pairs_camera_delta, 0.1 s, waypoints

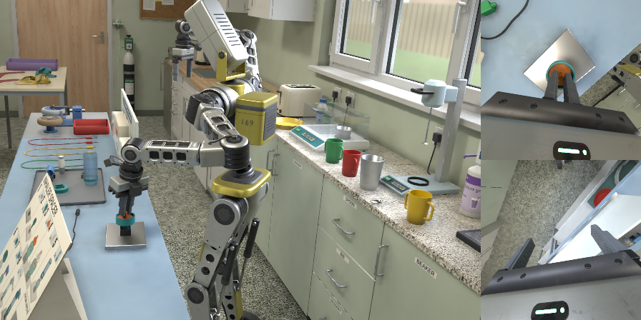R -250 -363 2176, -6 95 31, -37 27 -89, 110. L -350 154 1534, -22 87 44, 67 -19 72, 12. Base. Camera 1595, 6 -95 -31

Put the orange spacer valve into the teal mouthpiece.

R: position x=+0 y=+1 z=+0 | L: position x=+0 y=+8 z=+2 rotation rx=-0.3 ry=-0.3 rz=-0.4 grip=-4 | base forward=+0 left=+0 turn_left=+0.0
